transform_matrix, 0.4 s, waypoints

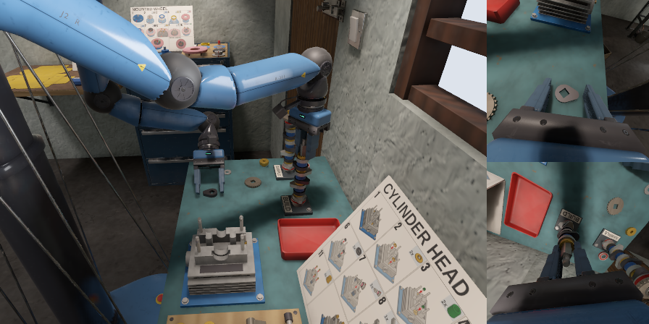R 603 70 184, 0 0 -100, -61 80 0, 25. L 335 127 20, 4 -76 -64, -100 -5 0, 62. Base. Camera 446 -606 589, -1 84 -54, 100 0 -2
right matrix: -0.796 -0.606 0.000 0.603 -0.606 0.796 0.000 0.070 0.000 0.000 -1.000 0.184; gripper: 0.025
left matrix: 0.035 -0.999 0.041 0.335 -0.644 -0.054 -0.763 0.127 0.765 0.001 -0.645 0.020; gripper: 0.062
base: 0.000 0.000 0.000

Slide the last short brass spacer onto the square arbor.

right matrix: -0.797 -0.604 0.008 0.603 -0.604 0.797 0.002 0.071 -0.007 -0.004 -1.000 0.183; gripper: 0.043
left matrix: 0.036 -0.999 0.041 0.335 -0.644 -0.054 -0.763 0.127 0.765 0.001 -0.645 0.021; gripper: 0.017
